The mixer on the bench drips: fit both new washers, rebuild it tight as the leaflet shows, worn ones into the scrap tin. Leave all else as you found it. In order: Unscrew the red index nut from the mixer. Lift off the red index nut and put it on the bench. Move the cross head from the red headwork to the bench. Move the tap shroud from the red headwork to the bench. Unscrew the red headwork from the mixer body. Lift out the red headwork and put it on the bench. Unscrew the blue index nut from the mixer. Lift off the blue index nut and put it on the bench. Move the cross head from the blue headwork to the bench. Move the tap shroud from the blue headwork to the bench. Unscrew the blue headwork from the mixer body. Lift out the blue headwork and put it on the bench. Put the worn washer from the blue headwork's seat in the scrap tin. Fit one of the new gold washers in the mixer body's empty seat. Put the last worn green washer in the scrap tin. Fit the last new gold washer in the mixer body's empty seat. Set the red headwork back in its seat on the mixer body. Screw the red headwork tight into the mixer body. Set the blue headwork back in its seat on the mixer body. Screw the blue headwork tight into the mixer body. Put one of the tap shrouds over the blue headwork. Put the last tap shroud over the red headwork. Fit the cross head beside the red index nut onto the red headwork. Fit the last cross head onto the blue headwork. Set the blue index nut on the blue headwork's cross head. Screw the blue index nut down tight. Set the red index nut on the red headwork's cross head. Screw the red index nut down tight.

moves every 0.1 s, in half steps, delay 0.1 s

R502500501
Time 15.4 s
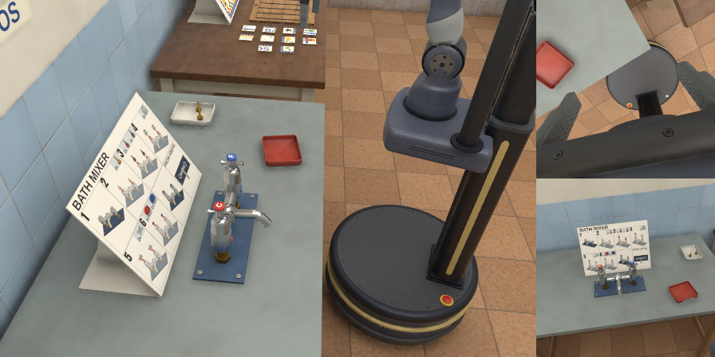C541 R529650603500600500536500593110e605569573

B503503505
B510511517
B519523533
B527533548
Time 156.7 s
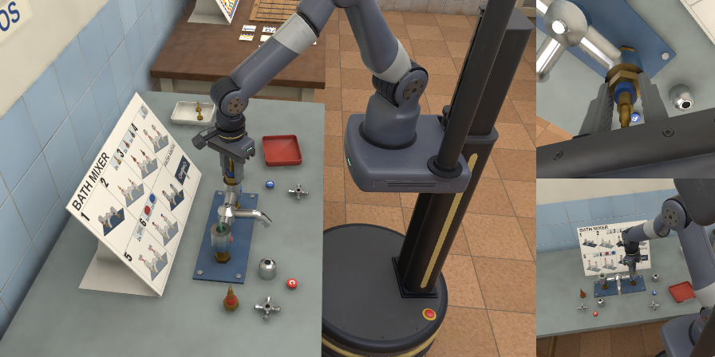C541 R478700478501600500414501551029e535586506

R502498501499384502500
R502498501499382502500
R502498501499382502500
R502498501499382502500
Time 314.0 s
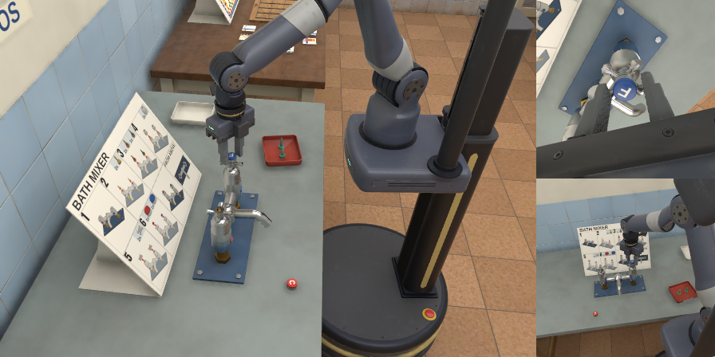C541 R477685478500600500561500579036e542580509

R502500501500384500500
R501498503500384500500
R501498503500382500500
R501498503502384501500
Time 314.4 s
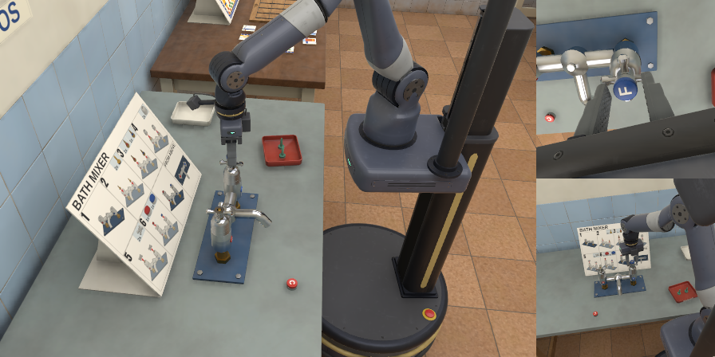C541 R477685477500600499469501595036e542580509

R501498503502384501500
R502498501500382500500
R502498501500382500500
R501500503500382500500
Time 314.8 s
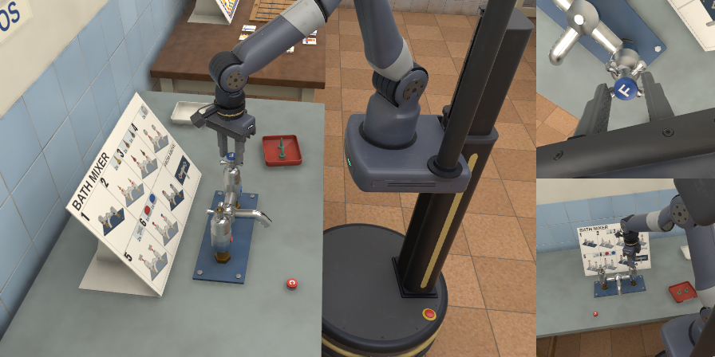C541 R477685477500600500407500538036e542580509

R501498503500382500500
R502498501500384500500
R502498501502382501500
R504500502502382501500
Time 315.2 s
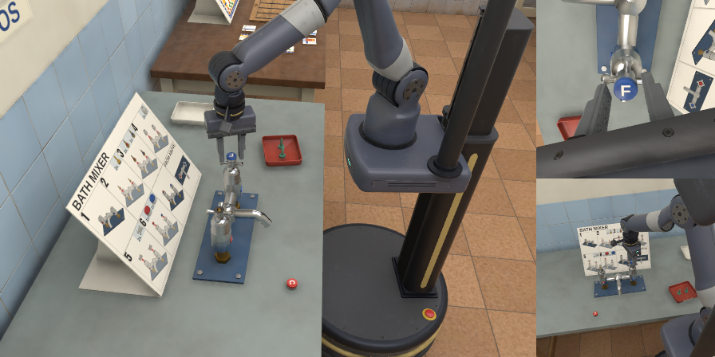C541 R477685477500600500412500452036e542580509

R503498504500384500500
R501498503500386500500
R501498503500394500500
R502498501500408500500
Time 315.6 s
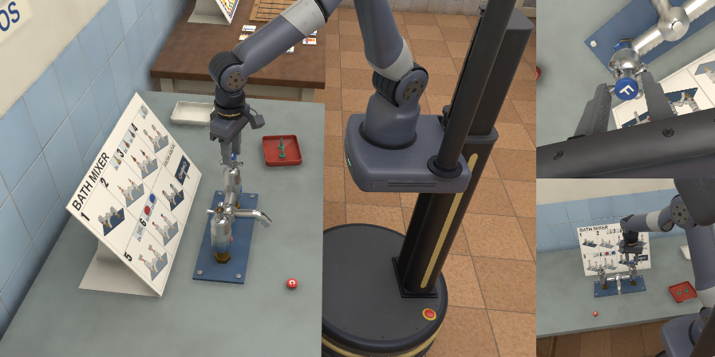C541 R478685478500600501477501403036e542580509

R501498503500432500500
R501498503500458500464
hold
R502500501
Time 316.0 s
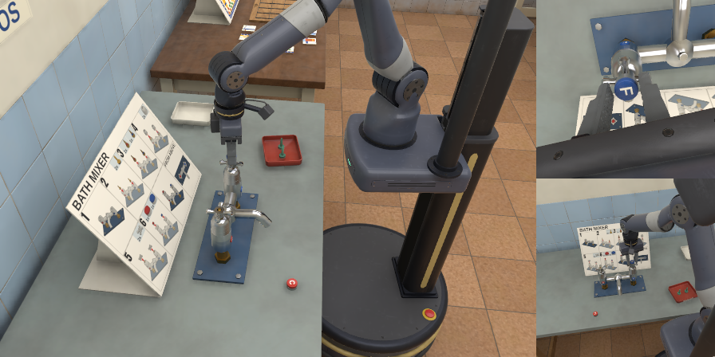C541 R478685477500600501511501401024e542580509

hold
hold
hold
R501500503499516502500
R501500503499546502500
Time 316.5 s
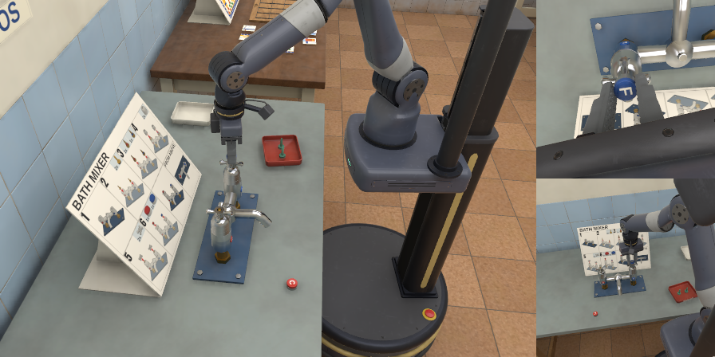C541 R478685477500600501509501400024e542580509

R501500503498574499500
R501500503498596499500
R501500503499608502500
R501500503499614502500
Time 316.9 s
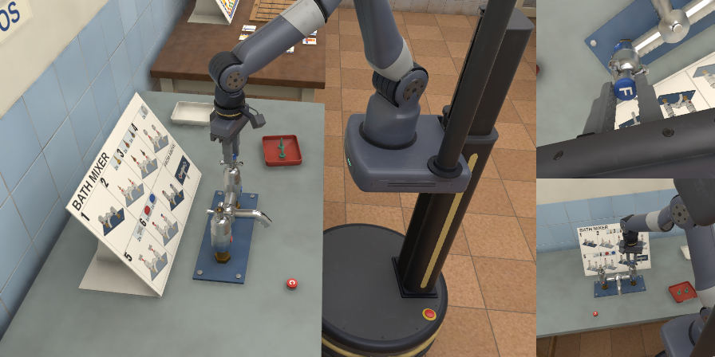C541 R478685477500600501443501418024e542580509

R501500503500614500500
R501500503498614499500
R503500504499614502500
R503500504499616502500
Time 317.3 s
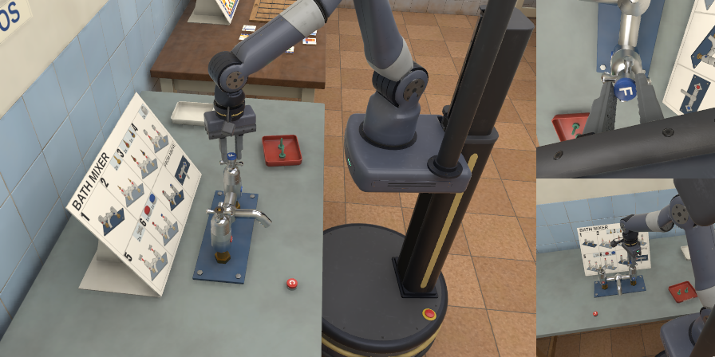C541 R477685477500600500401500489024e542580509

R503500504500614500500
R503500504500614500500
R503500504500612500500
R503500504500614500500
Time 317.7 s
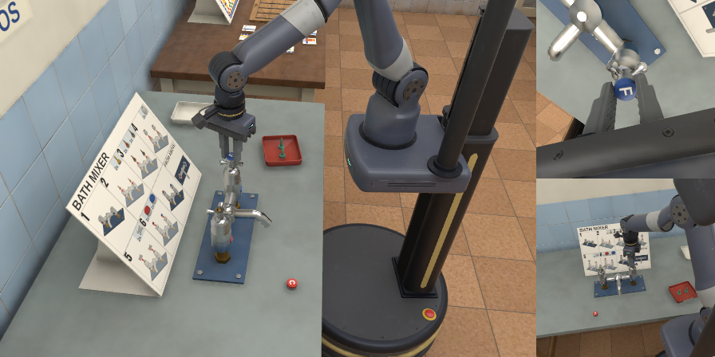C541 R477685477500600500419500559024e542580509

R503500504500616500500
R503500504500614500500
R504500502500614500500
R504500502500616500500
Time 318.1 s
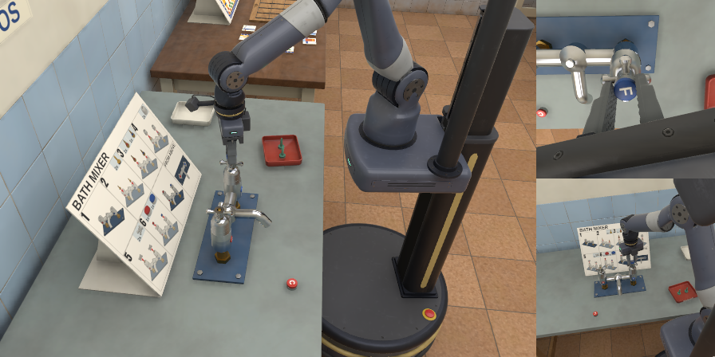C541 R477685477500600500502500600024e542580509

R504500502500616500500
R504500502497616501500
R504500502499614502500
R504500502500614500500
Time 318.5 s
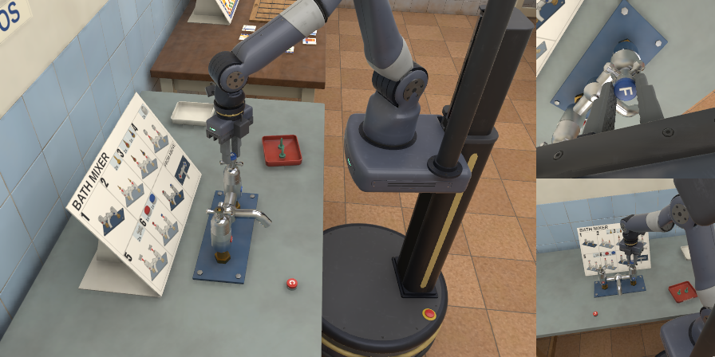C541 R477685478500600500577500564024e542580509

R504500502498614499500
R504500502497612501500
R502500501500606500500
R502500501500590500500
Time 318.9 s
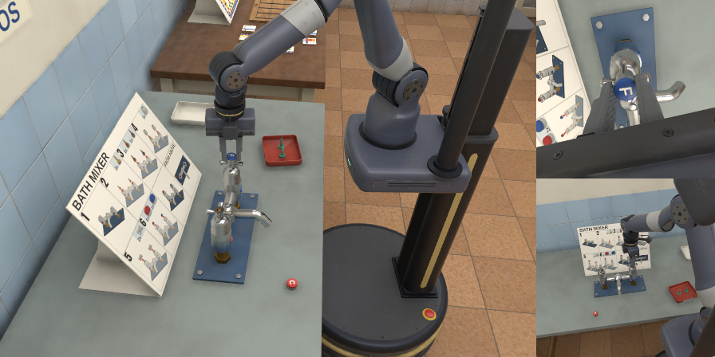C541 R477685478500600500599500486024e542580509

R502500501500560500500
R502500501500528500500
hold
hold
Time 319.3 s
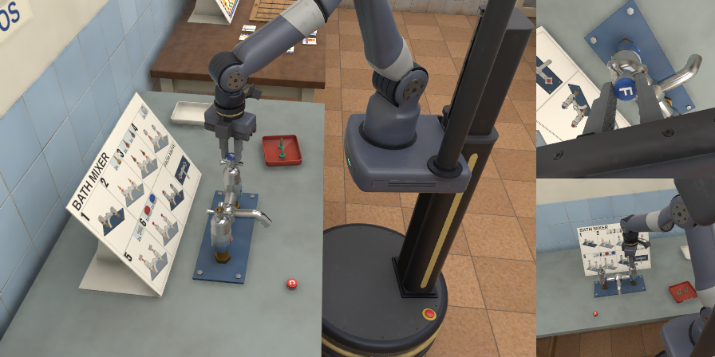C541 R477685478500600500592500460024e542580509

R502500501500500500512
hold
hold
hold
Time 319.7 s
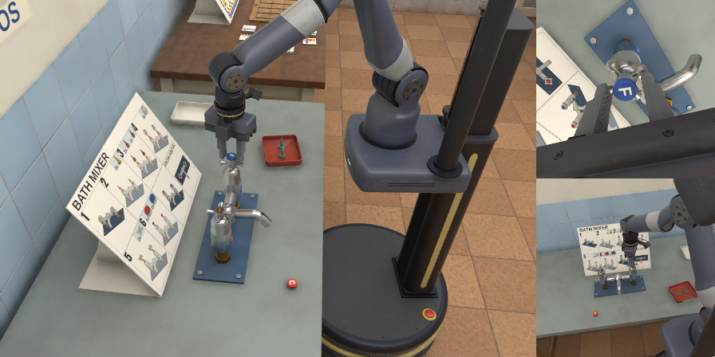C541 R478685477500600500591500460036e542581509

R501498503499494502500
R501498503500464500500
R501498503500430500500
R502498501500406500500
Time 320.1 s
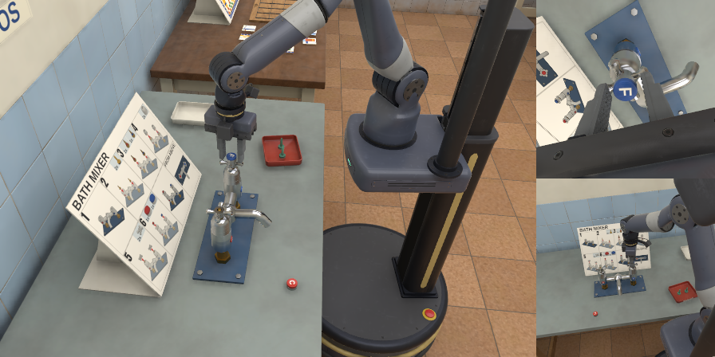C541 R477685478500600500597500477036e542580509

R502498501500392500500
R501498503500384500500
R501498503500384500500
R501498503500384500500
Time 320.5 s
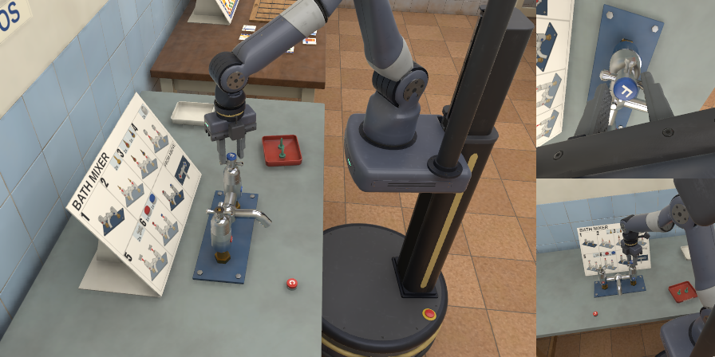C541 R477685478500600500584500555036e542580509

R502498501500384500500
R502500501500382500500
R502500501500382500500
R501498503500384500500
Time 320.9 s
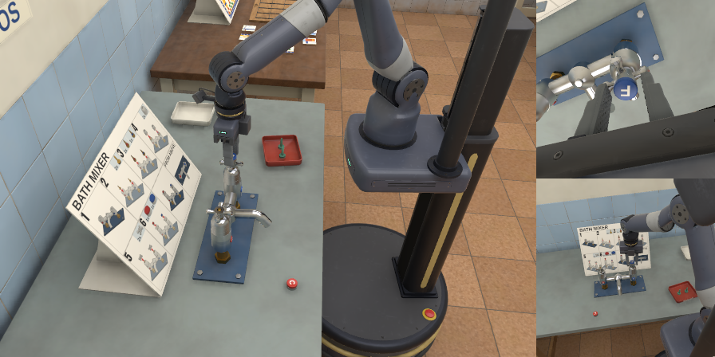C541 R477685477500600500512500599036e542580509

R501498503500384500500
R503498504500384500500
R504500502502382501500
R502498501502382501500
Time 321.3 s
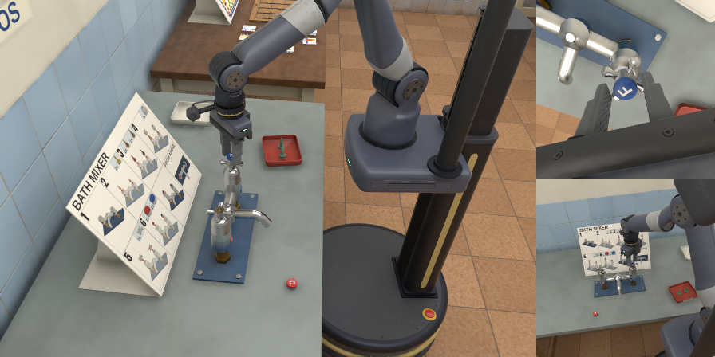C541 R478685478500600500432500573036e542580509

R502498501500384500500
R501498503500382500500
R501500503500384500500
R501498503500384500500
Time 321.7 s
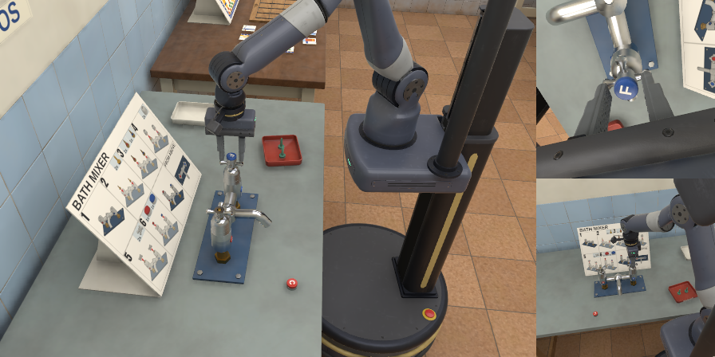C541 R478685478500600500400500494036e542580509

R501498503500382500500
R502498501500382500500
R502500501500384500500
R502500501500390500500
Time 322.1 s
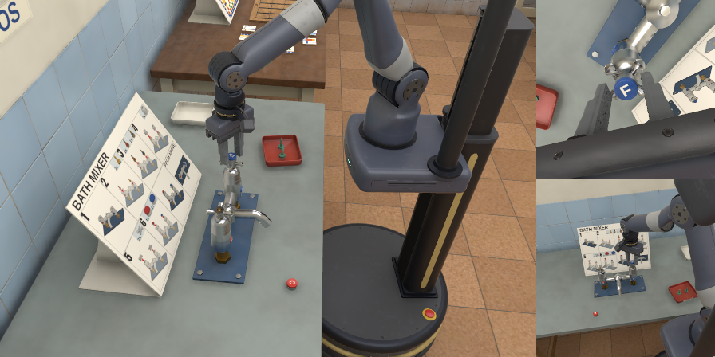C541 R478685477501600500449500414036e541581509

R501498503499400502500
R501498503499422502500
R501498503500446500464
R502498501500470500500
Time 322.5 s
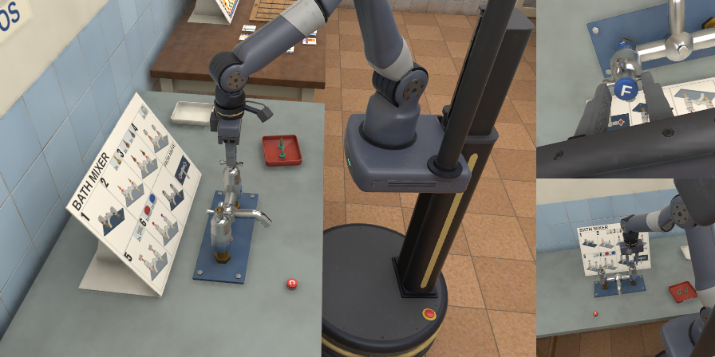C541 R477685478500600500503500400036e542580509

hold
hold
R503498504500506500500
R503498504500532500500
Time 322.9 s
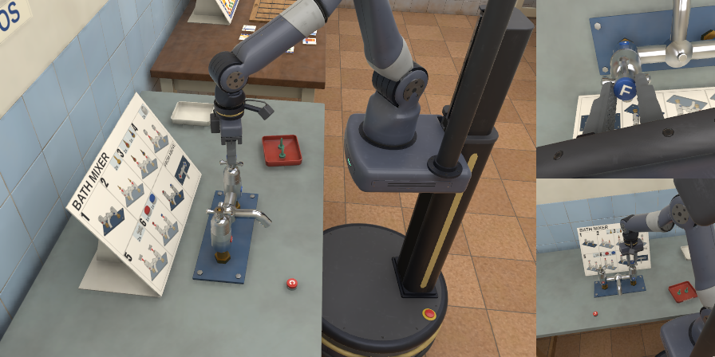C541 R477685477500600500510500400024e542580509

R501498503500562500500
R501498503500586500500
R503500504500604500500
R504500502500612500500
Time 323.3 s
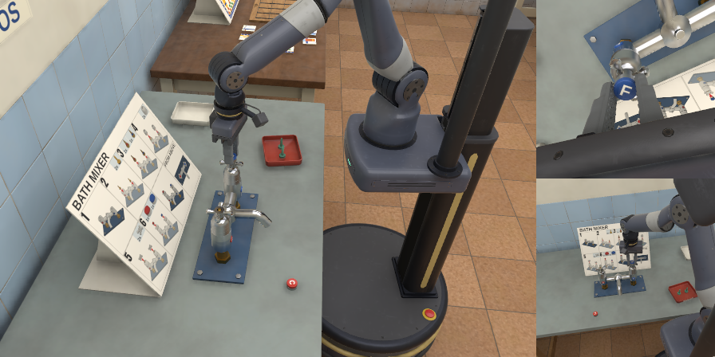C541 R477685477500600500452500412024e542580509

R504500502500614500500
R503500504500614500500
R503498504500614500500
R503498504500614500500
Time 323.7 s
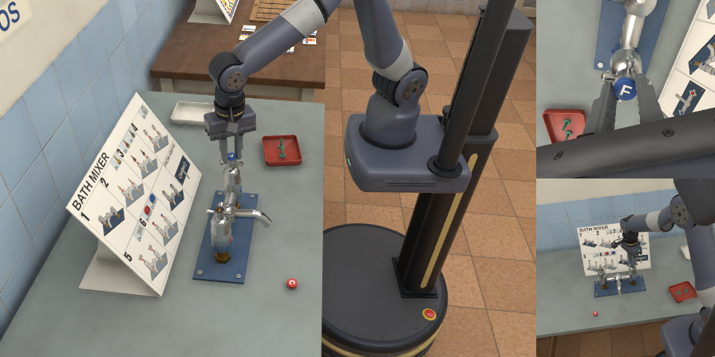C541 R477685477500600500402500478023e542580509

R503500504500614500500
R503500504499614502500
R503500504499614502500
R503500504500614500500
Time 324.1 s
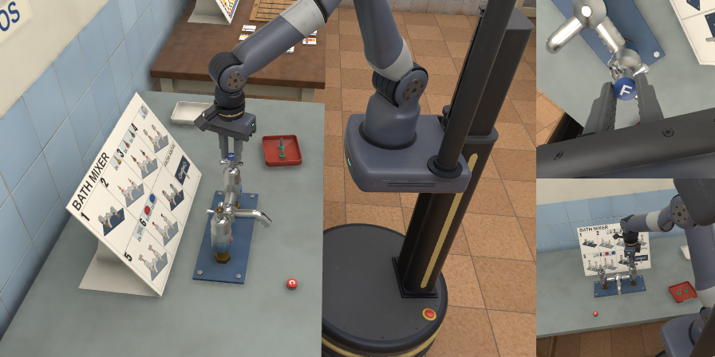C541 R477685477500600500414500550024e542580509

R503500504500616500500
R504500502500614500500
R504500502500614500500
R504500502500616500500
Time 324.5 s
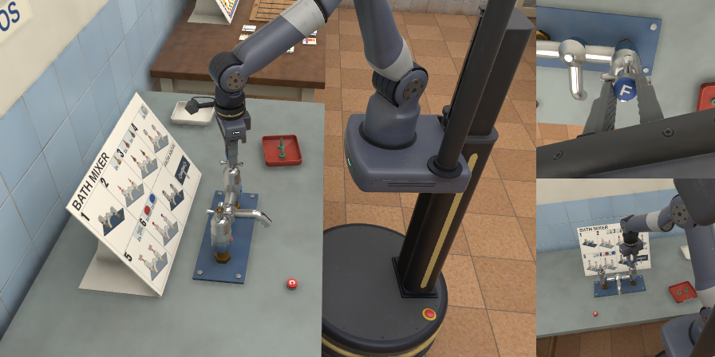C541 R477685477500600500482500598023e542580509

R503500504500614500500
R503500504500614500500
R503500504500614500500
R504500502500616500500
